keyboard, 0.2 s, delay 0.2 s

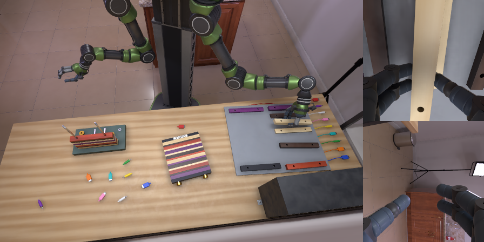R -718 954 809, -90 26 -36, -24 -97 -10, 34, tips 0 -26 146, 12 25 146, -12 25 146. L 592 988 528, -5 99 -10, 0 -10 -100, 22, tips 0 20 144, 12 -20 146, -12 -19 146. Base. Camera 1923, 0 88 47, 100 0 0

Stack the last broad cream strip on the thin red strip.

R> x1 L> a40 r32 s36 k11 e7 j3 x15
